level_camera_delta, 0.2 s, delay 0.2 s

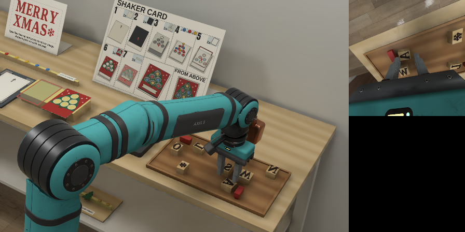R 191 1063 1180, -1 100 1, -80 -1 60, 38. Camera 1923, 2 59 80, 100 -4 0

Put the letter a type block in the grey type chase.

R505503496499503499500
